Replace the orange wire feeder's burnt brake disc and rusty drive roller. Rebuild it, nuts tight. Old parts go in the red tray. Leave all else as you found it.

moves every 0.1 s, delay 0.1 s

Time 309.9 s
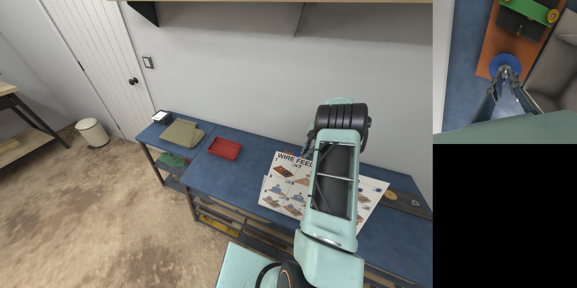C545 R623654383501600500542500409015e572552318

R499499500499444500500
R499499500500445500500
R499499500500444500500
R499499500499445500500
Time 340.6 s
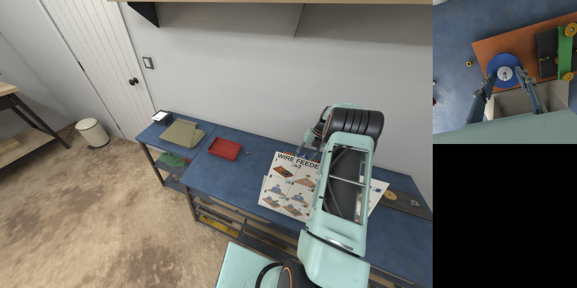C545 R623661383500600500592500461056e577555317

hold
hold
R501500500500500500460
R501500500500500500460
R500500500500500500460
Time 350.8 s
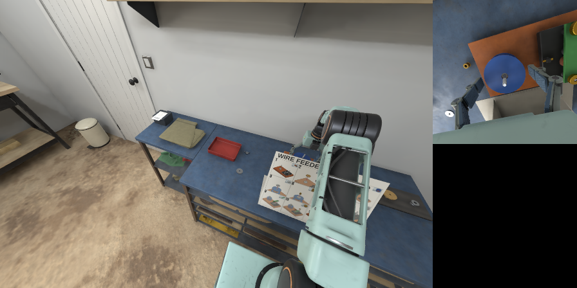C545 R623666382500600500592500460116e578557318

R500500500500500500460
R500500500500500500460
R500500500500500500460
R500500500500500500490
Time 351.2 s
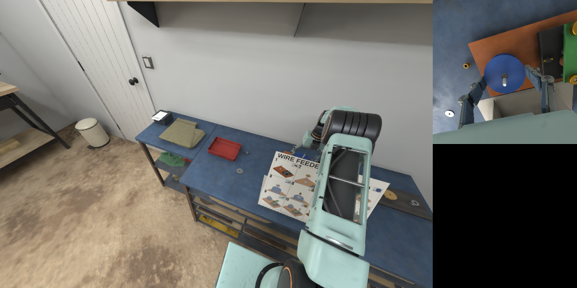C545 R623666382500600500592500460099e578557318

R500500500500500500490
R500501500500500500490
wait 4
R500494500
R500486500
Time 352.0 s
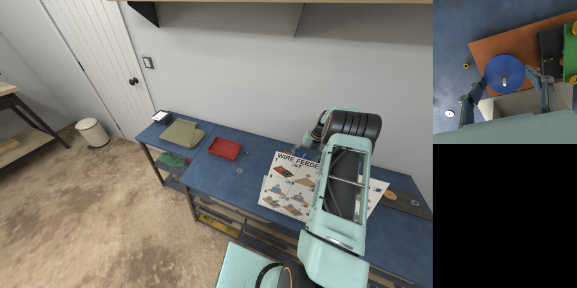C545 R623666382500600500592500460099e578557317

R500475501
R500468500
R500463500
R500464500
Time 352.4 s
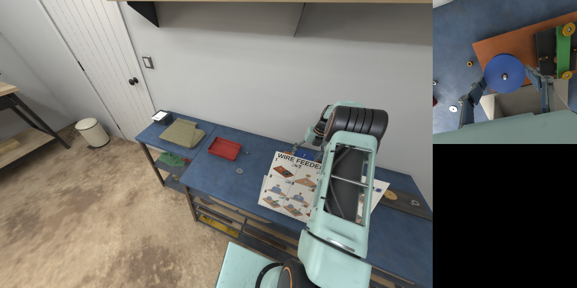C545 R623656382500600500592500460099e576551315

R500465500
R500467500
R500466500
R498467501
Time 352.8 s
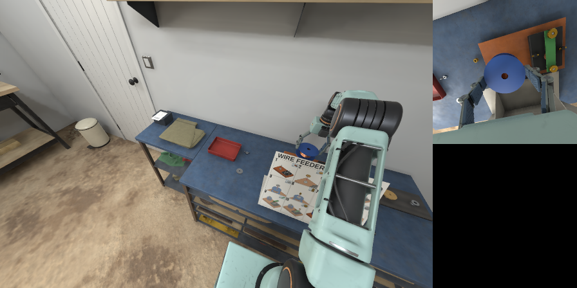C545 R623643382500600500592500460099e575547313

R488476504
R477487509e485493503
R467506513e481498508
R462521515
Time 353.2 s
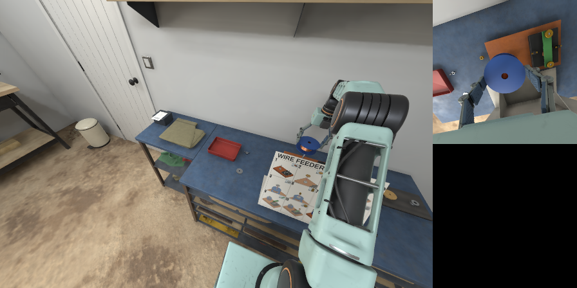C545 R616633385500600500592500460099e570543313

R460529515
R461528515
R461528515
R461528515
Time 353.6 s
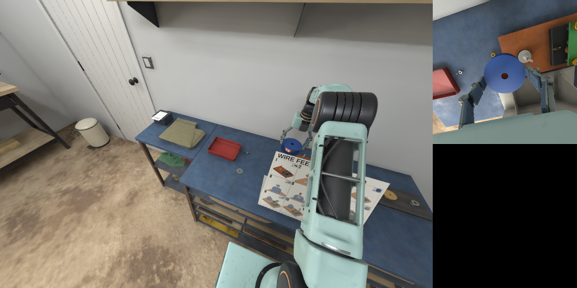C545 R601645391501600500592499460099e564545317

R462527515
R463528514
R469531512
R477534508501500501500
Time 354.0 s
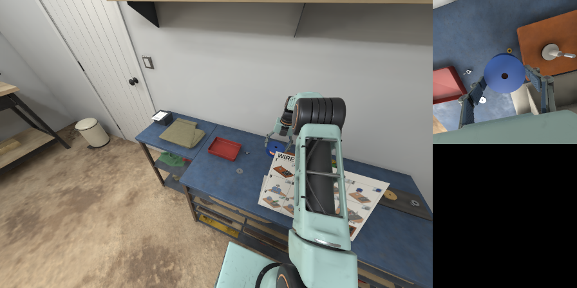C545 R582660398501600500592499460099e555554324

R487534504
R495531502
R499525500
R500518500500500500500
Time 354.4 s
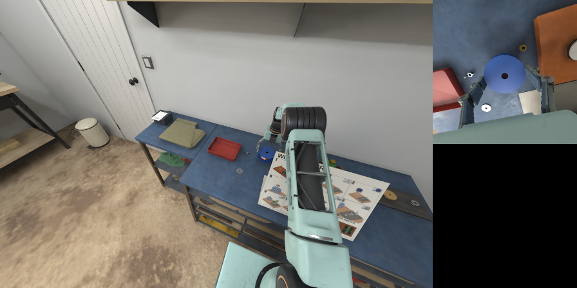C545 R577673400500600500592500460099e554560327

R501510500
R500506499
hold
R500500499
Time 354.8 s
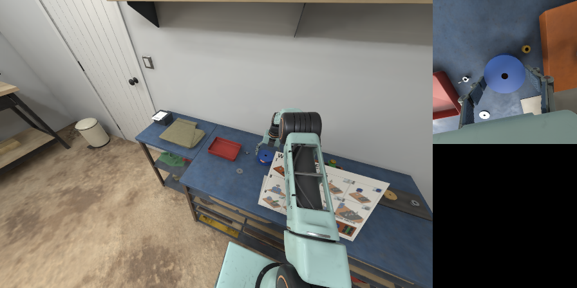C545 R577680400500600500592500460099e555565328

hold
hold
R500501500500500500513
hold
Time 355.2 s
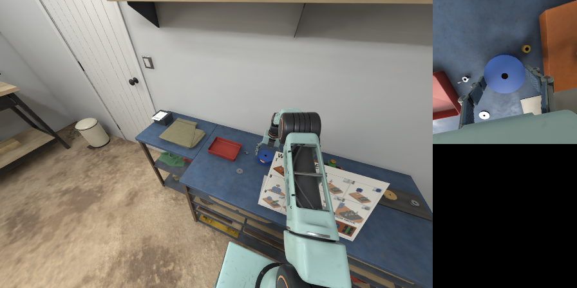C545 R577680400501600500592499460102e555565328

hold
R500500499500500501500
R500497500
R500491500
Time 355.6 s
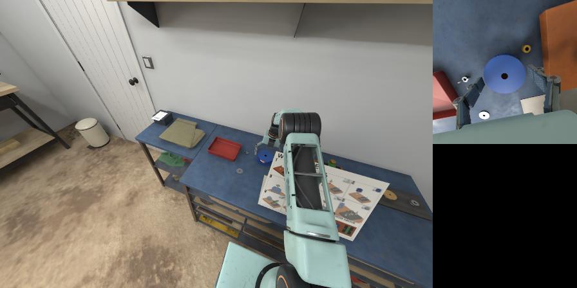C545 R577680400500600500592500460112e555565328

R500481500
R500469500
R505462498
R513459495
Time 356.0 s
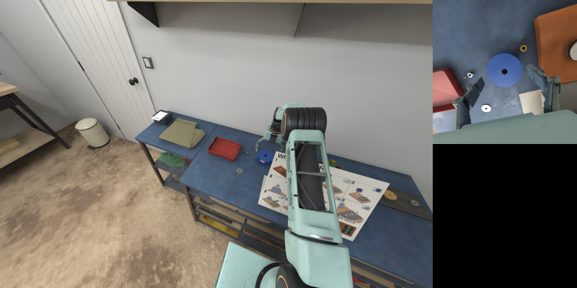C545 R578667400500600500592500460112e555557325

R523464491
R532470488
R539474485
R539477484
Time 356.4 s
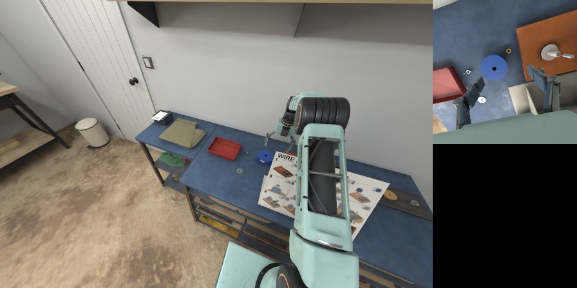C545 R589655396500600500592500460112e559550321

R540477484
R540477485
R541476484
R541477484
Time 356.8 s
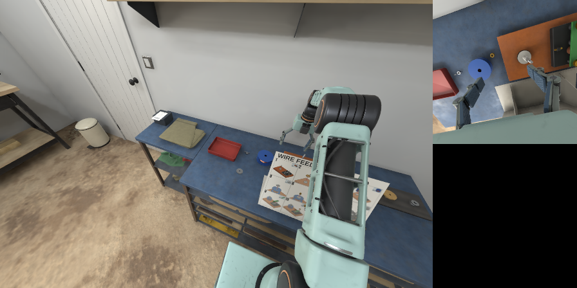C545 R607644389499600500592501460112e567546316

R537486486e514501494
R530503488
R520515492
R509519497
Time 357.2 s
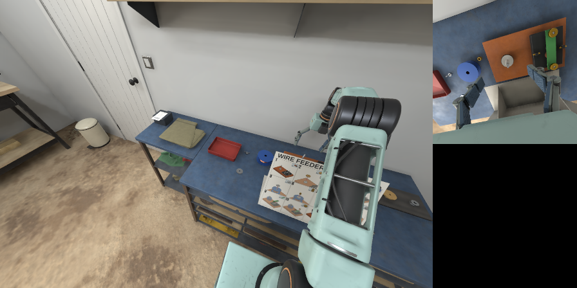C545 R622642383499600500592501460112e575547313

R502516500
R499510501
R499506500
hold
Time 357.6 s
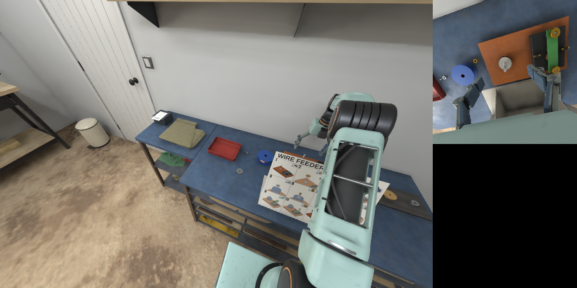C545 R623647383499600500592501460112e576549314

hold
hold
R501506500500500499460
R501515500500499499460
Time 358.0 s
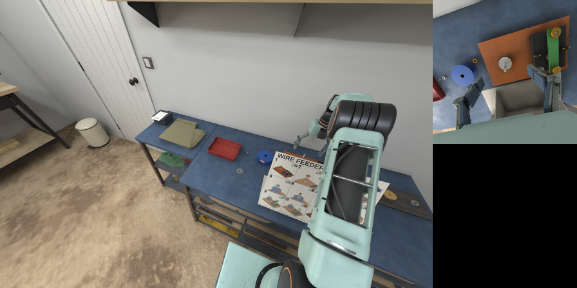C545 R623648383500600500592500460112e576549314

R500525500500499500460
R500530500500500500460
R501531500500501500460
R500528501500500500460
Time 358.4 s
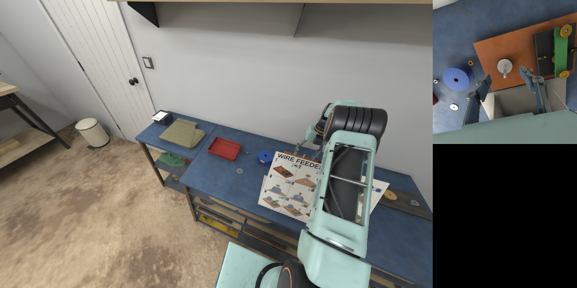C545 R623659383500600499592500461072e577553316

R500519500501500500462
R500510500
R500504500
R500502500
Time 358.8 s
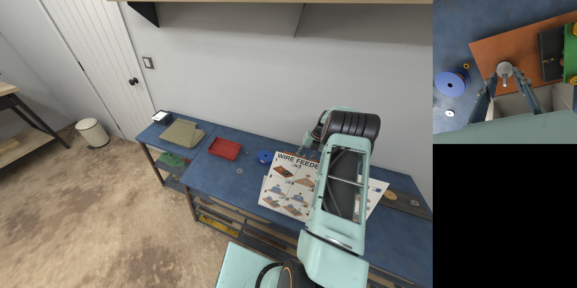C545 R623666383500600500592500461035e578558318

hold
hold
R500499500500500500466
hold
hold
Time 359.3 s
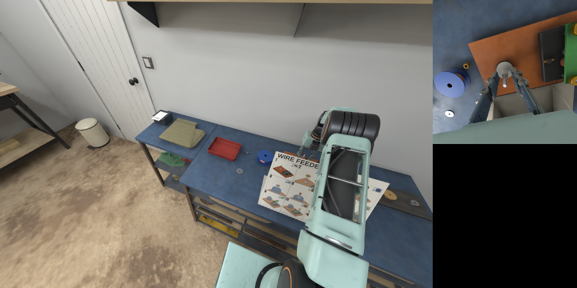C545 R623667383500600500592500461032e578558318

hold
hold
hold
hold
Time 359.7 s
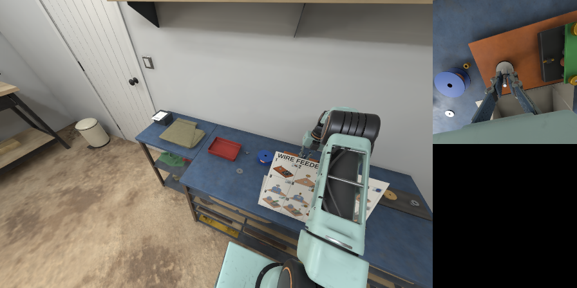C545 R623667383500600500592500461014e578558318

hold
R500494500
R500486500
R500476500
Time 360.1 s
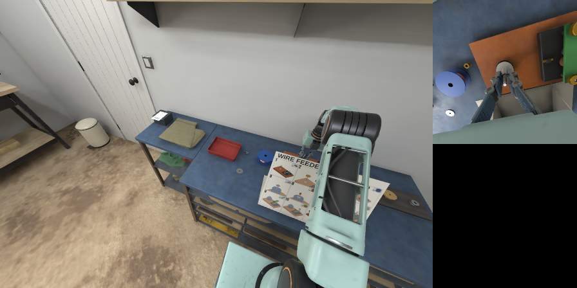C545 R623664383500600501592500461014e577556317

R500470499
R500466500
R500467500
R500468500
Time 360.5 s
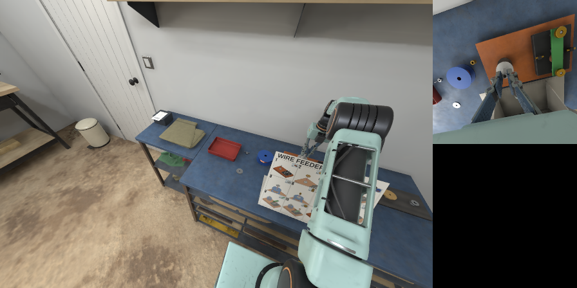C545 R623651383500600501592500461014e576551315

R498469500
R488473502
R475481504
R464498506
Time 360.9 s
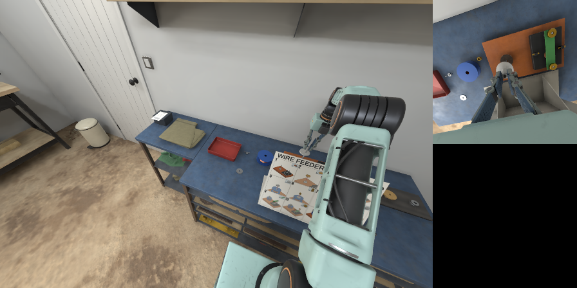C545 R618638383500600501592500461014e572543312

R455513507
R453521507499500500500
R452522508
R453521508
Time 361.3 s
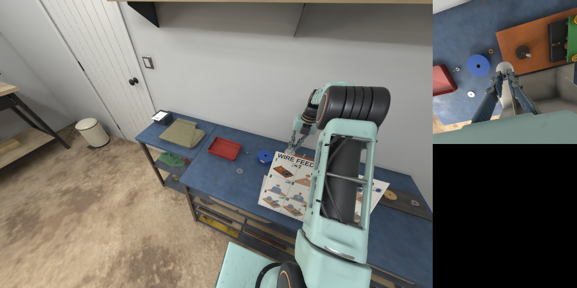C545 R600645386500600500592500461014e564541314

R453521507
R452521507
R452521507
R453521507e475506508
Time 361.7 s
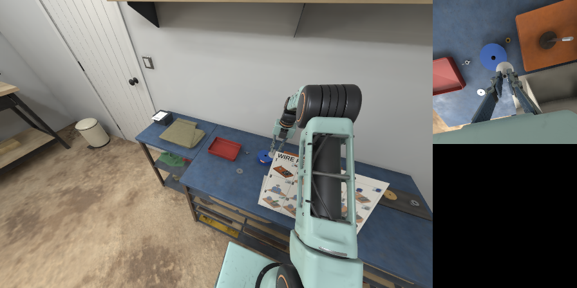C545 R577655390501600500592499461014e552542317

R452521507e474508508
R454521507
R456523507
R467529505
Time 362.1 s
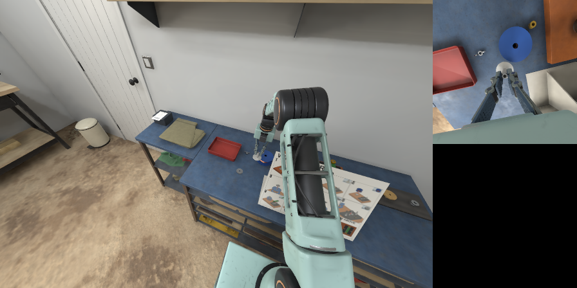C545 R558663392501600500592499461014e543545320

R478532504
R489529502
R497522501
R500514500
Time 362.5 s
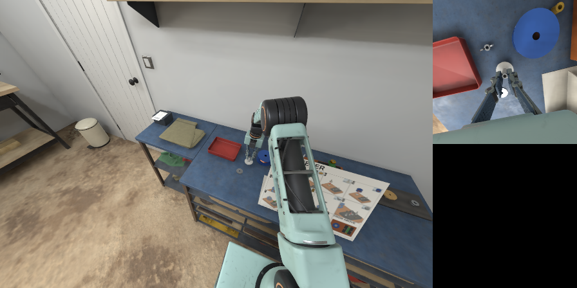C545 R550677393501600499592499461014e539554325

R501508500
hold
hold
R500501499500500500540
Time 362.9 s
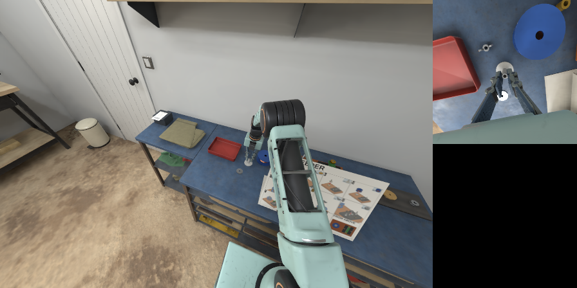C545 R550679394500600500592500461014e539555326

R500501499500500500540
R500501500500500500540
R500500501500500500540
R500500500500500500539
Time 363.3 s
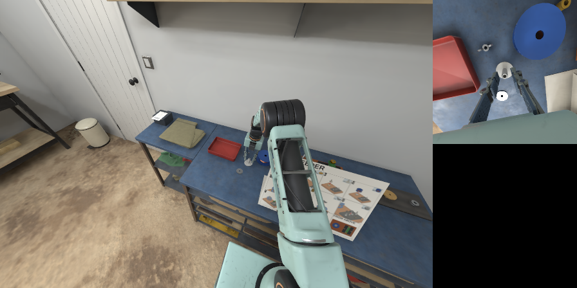C545 R550679394500600500592500461047e539555326

hold
hold
hold
R500499500
R500493500
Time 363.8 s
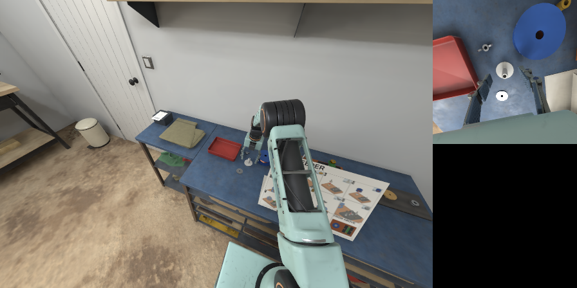C545 R550679393500600500592500461072e539555326

R501485500
R504472499
R509462499
R523462497
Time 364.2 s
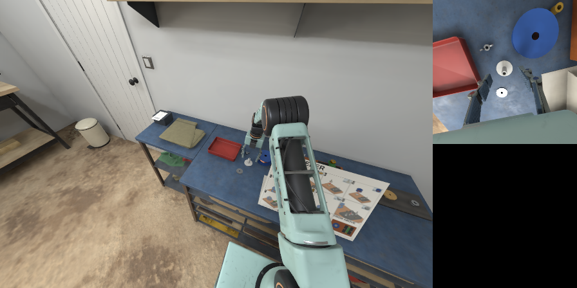C545 R551670393500600500592500461072e540547322

R536470494
R545476493
R548479493500500500500
R549480493
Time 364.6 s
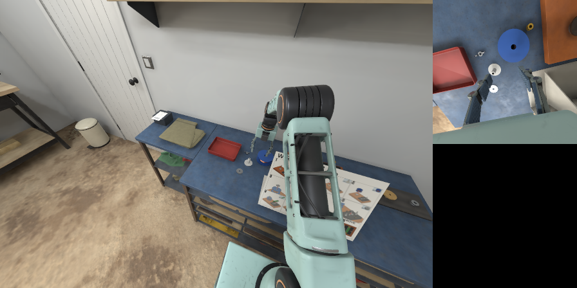C545 R567657391500600500592500461072e549541318

R548481492
R548480493501500499500
R549480492
R549480492
